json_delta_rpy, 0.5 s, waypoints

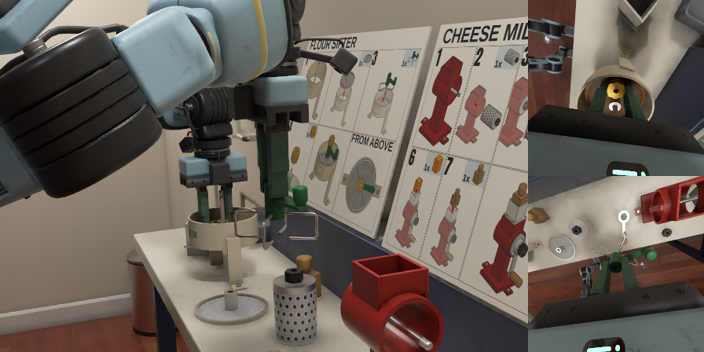R 454 -328 240, 0 1 -100, -2 -100 -1, 20. L 495 97 92, 0 1 -100, 100 6 0, 29. Base. Camera 207 -1016 388, 32 93 -19, 94 -33 -5

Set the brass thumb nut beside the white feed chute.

{"right": {"position": {"x": -0.2, "y": 0.0, "z": 0.3}, "grip": 0.00}, "left": {"position": {"x": -1.9, "y": 9.7, "z": 99.6}, "rotation": {"roll": -0.5, "pitch": 0.1, "yaw": -28.2}, "grip": 0.00}, "base": {"forward": -0.2, "left": 0.0, "turn_left": 0.0}}
